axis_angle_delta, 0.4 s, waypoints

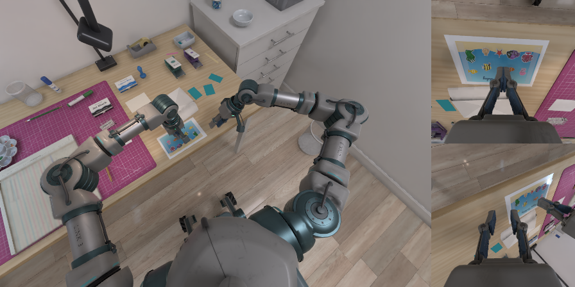R 499 -200 69, 14 51 -85, 0 86 51, 30. L 536 -31 43, 1 0 -100, -17 99 0, 0. Base. Camera 163 -29 737, 35 -18 -92, -45 -89 0

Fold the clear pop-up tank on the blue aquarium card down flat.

right position: -1.5 0.9 -0.9; rotation: 0.92 -0.18 -0.36 8.4
left position: 0.4 -0.1 -1.0; rotation: 0.07 0.07 -1.00 1.0
base: 0.0 0.0 0.0
